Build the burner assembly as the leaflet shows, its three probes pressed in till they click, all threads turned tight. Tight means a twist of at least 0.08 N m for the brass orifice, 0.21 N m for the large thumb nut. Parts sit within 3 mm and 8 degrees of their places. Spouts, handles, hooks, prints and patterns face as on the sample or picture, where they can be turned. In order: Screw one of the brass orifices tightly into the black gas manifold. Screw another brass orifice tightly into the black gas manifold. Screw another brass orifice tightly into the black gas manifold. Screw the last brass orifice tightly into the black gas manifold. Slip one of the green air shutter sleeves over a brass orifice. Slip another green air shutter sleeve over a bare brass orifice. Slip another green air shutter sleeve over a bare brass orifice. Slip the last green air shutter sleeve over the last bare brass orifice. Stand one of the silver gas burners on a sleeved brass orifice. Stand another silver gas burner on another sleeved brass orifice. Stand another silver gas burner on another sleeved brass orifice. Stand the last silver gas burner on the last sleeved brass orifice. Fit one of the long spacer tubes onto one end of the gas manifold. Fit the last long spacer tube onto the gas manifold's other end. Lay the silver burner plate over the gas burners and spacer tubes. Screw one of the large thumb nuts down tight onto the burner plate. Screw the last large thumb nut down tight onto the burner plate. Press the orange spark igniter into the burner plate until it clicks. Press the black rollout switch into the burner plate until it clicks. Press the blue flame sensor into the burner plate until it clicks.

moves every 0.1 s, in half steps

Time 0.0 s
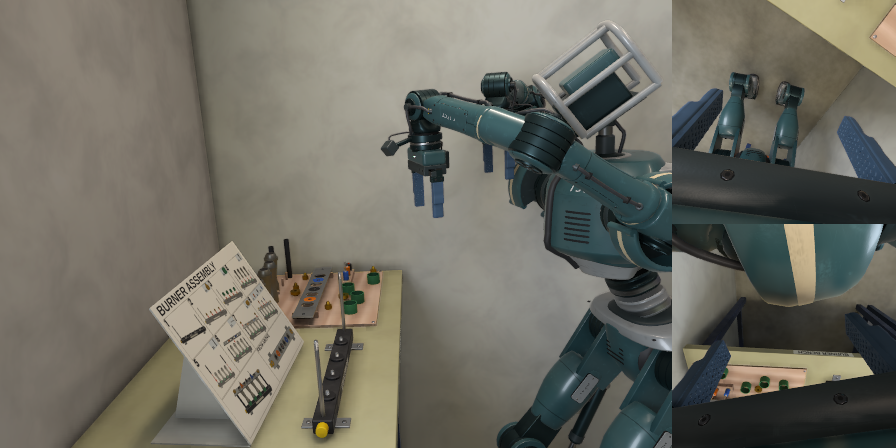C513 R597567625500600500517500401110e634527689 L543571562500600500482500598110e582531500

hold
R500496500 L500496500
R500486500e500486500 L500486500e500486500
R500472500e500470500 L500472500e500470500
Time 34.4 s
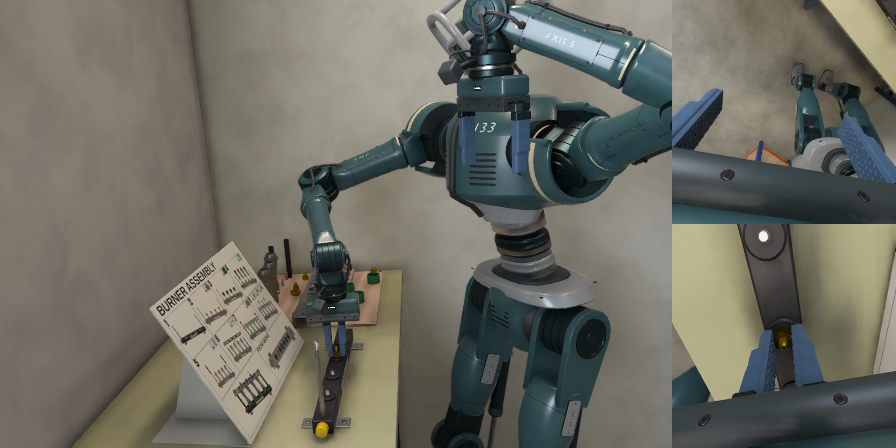C513 R489643552501600499401501516016e485563623 L556536474500600500460500592110e614515443

R500500500500608500500
R500500500500608498500
R500502500500608498500
R500502500500608500500
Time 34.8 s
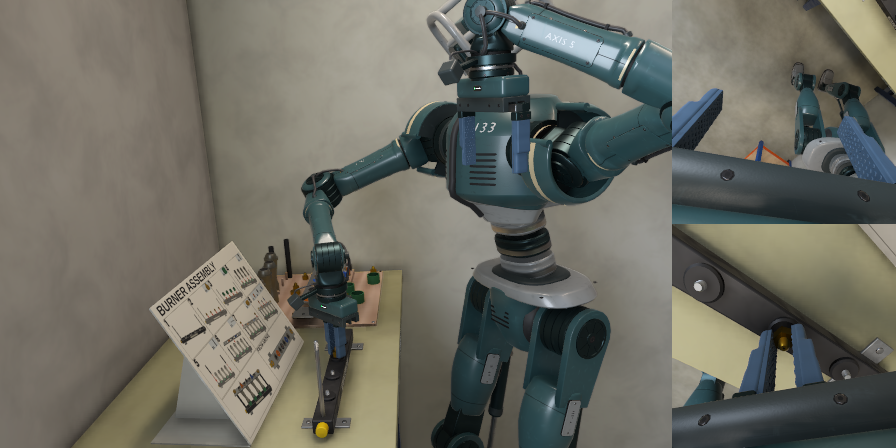C513 R489643552501600499442501582016e486567624 L556536474500600500460500592110e614515443

R500502500500608500500e506514501
R500502500500608498500
R500502500502606500500
R500502500502608500500
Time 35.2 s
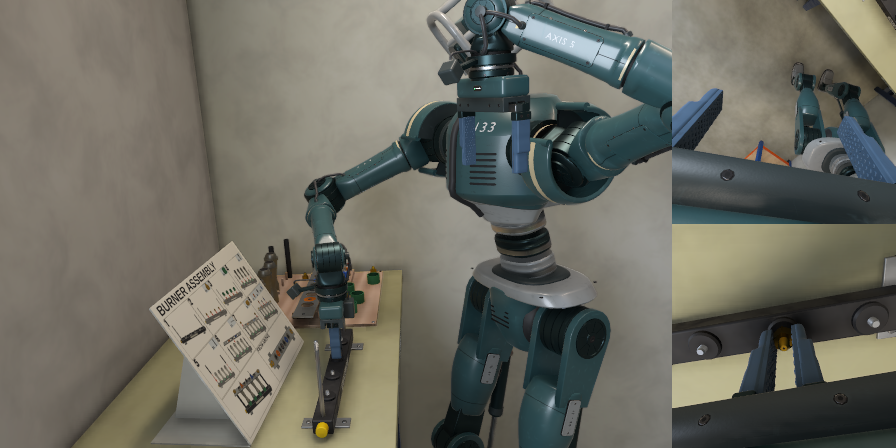C513 R489643552501600499517501599016e488571625 L556536474500600500460500592110e614515443

R500502500500602500500
R500502500500574500500
R500502500500542498510
R500502500500518498509
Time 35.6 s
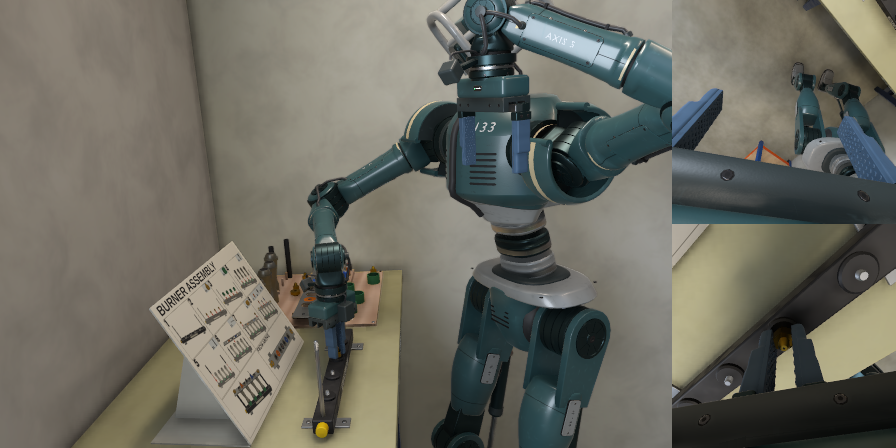C513 R489643552501600499560500580021e489574626 L556536474500600500460500592110e614515443

R500502500500504500500
hold
R502498500500492500500
R500498500500456500500
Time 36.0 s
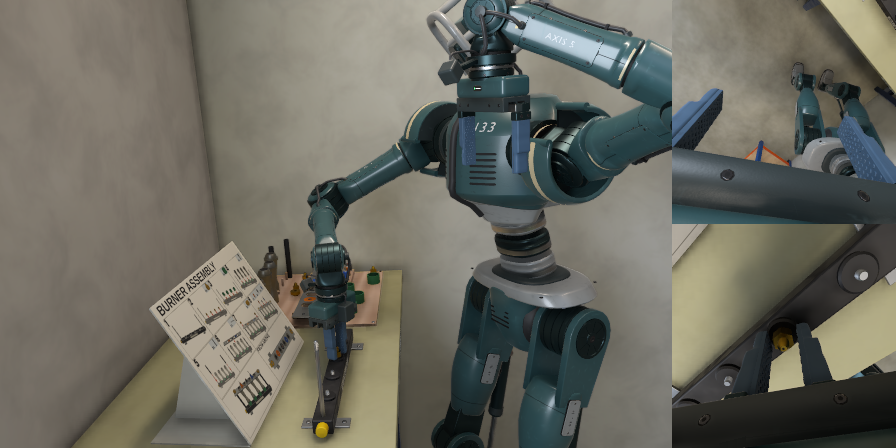C513 R489643552501600499556500583025e489574626 L556536474500600500460500592110e614515443

R500500500500416500500
R500500500500396500500
R500500500498392500500e487474495
R500500500498392500500
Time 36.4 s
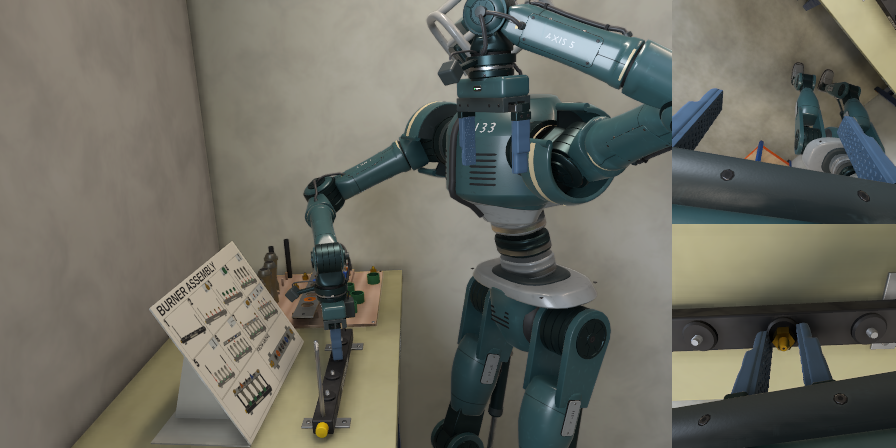C513 R489643552501600499484501599025e487570625 L556536474500600500460500592110e614515443

R498500500500394500500
R500498498500392500500
R500500498500392500500
R500500500500392500500
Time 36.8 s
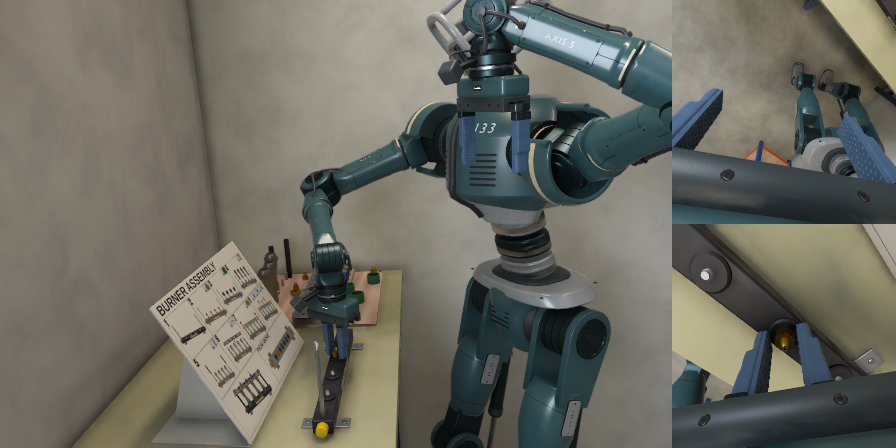C513 R489643552501600499425501566025e486566623 L556536474500600500460500592110e614515443

R500500500498394500500
R500500500498392500500
R500500502500392500500
R498498500500392500500
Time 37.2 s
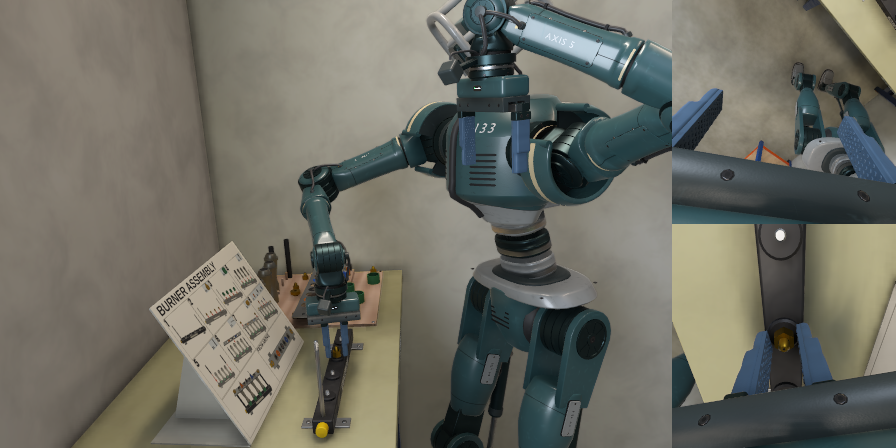C513 R489643552501600499401501483025e484563622 L556536474500600500460500592110e614515443

R500500500500392500500e494478490
R500500500500392500500
R500500500500394500500
R500500500500394500500
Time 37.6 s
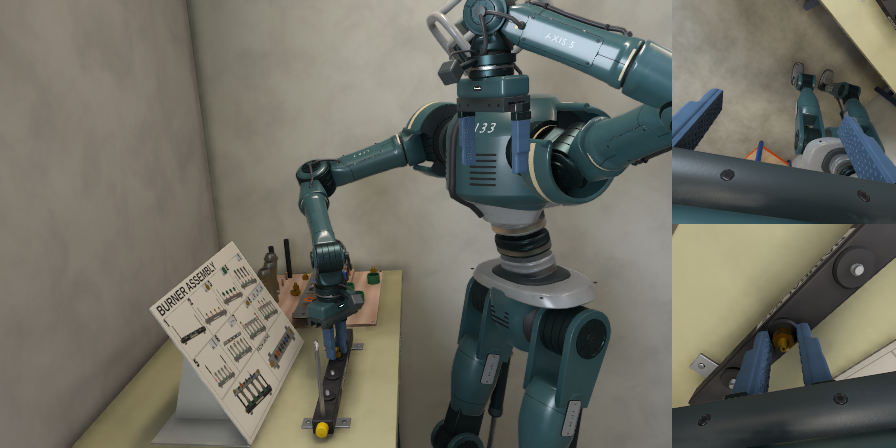C513 R489643552501600499443500418025e483559621 L556536474500600500460500592110e614515443

R500500500500392500500
R500500500500392500500
R500500500500392500500
R500500500500394498500
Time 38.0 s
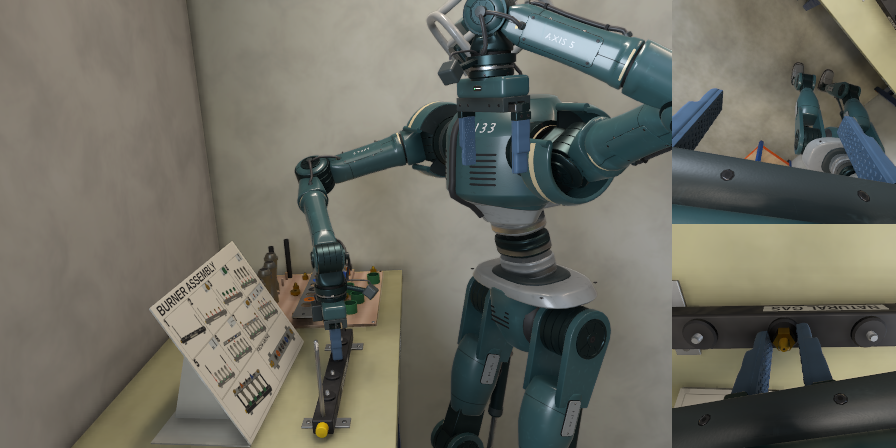C513 R489643552501600499519499402025e483556619 L556536474500600500460500592110e614515443

R500498500500394498500
R500500500500392500500
R500500500500392500500
R500500500500392500500e498482491
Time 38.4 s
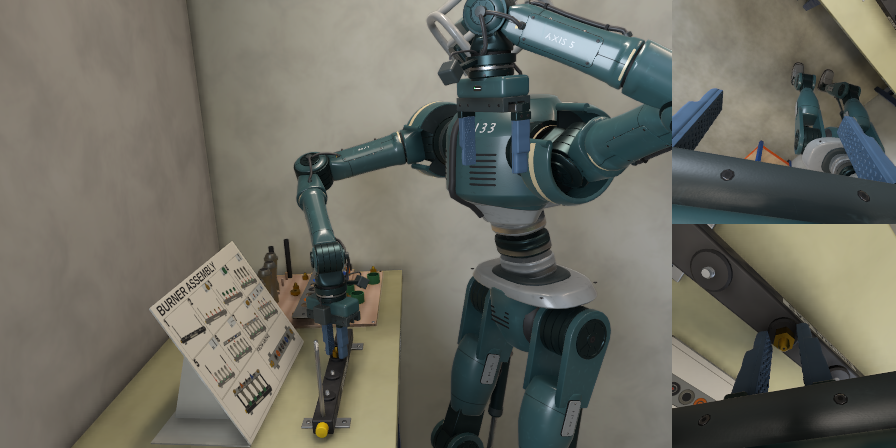C513 R489643552501600500583499444025e482554618 L556536474500600500460500592110e614515443

R500500500500398500500
R500500500500426500500
R498500500500460500500
R498500500500484500500
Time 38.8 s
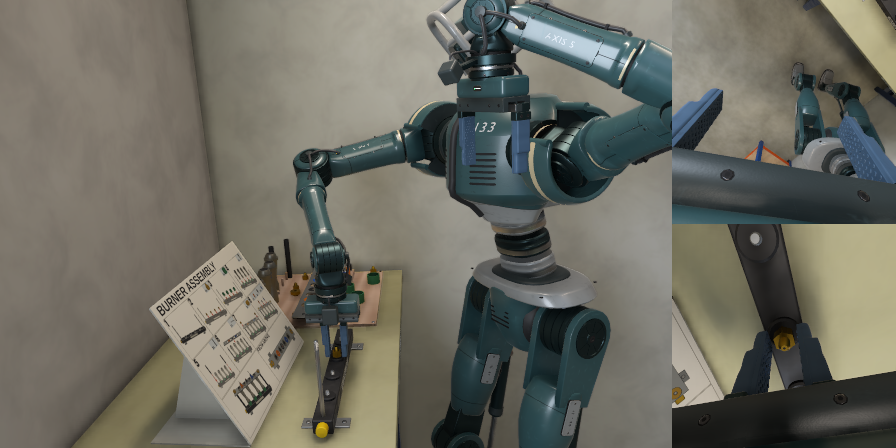C513 R489643552501600500599499487025e482551617 L556536474500600500460500592110e614515443

R500500500
hold
R500500500500500500475
hold
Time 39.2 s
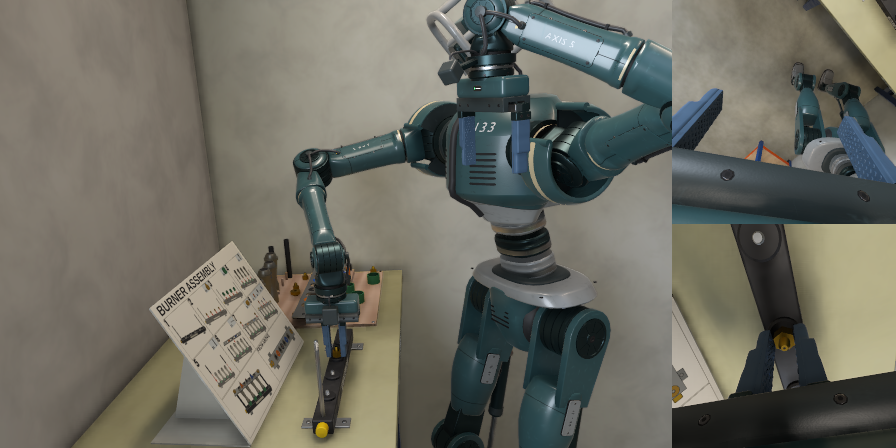C513 R489643552501600500599499488017e482551617 L556536474500600500460500592110e614515443

hold
hold
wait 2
R500500500500542500500
R500500500500584500500
